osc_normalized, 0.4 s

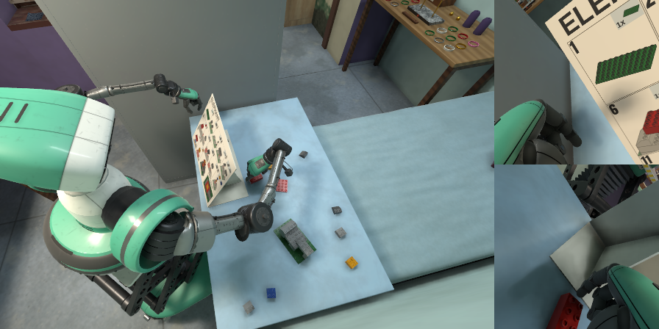R 494 -222 748, 10 19 -98, -86 52 1, 48, tips 15 4 124, 15 90 126, 7 43 74, -10 40 66, -22 39 60. L 607 200 867, 0 0 -100, -88 47 0, 14, tips 15 -27 124, 15 -67 125, 7 -43 74, -10 -40 66, -21 -39 60. Base. Camera 39 -489 1697, 44 30 -85, 53 -85 -3

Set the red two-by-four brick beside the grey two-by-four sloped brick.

[0.000, -0.002, -0.038, 0.000, 0.000, 0.000, 0.50, 0.009, 0.097, -0.006, 0.009, -0.090, -0.006, 0.000, 0.000, -0.016, 0.000, 0.000, -0.015, 0.005, 0.006, -0.013, 0.000, 0.000, 0.000, 0.000, 0.000, 0.000, 0.72, 0.000, 0.000, 0.000, 0.000, 0.000, 0.000, 0.000, 0.000, 0.000, 0.000, 0.000, 0.000, 0.000, 0.000, 0.000, 0.000, 0.000, 0.000]
